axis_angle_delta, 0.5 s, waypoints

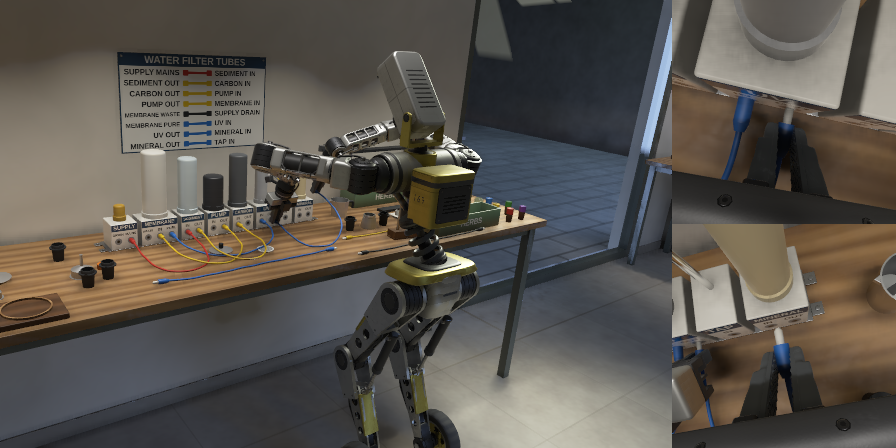R 517 56 151, 50 1 -86, 1 -100 0, 13. L 551 209 40, 41 1 -91, 2 -100 0, 13. Base. Camera -1263 1278 727, 76 -57 -31, -58 -81 7

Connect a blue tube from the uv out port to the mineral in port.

right position: 0.1 0.0 0.0; gripper: 0.0
left position: 1.3 0.2 0.1; rotation: 0.28 -0.96 -0.08 1.0; gripper: 0.0
base: 0.0 0.0 0.0
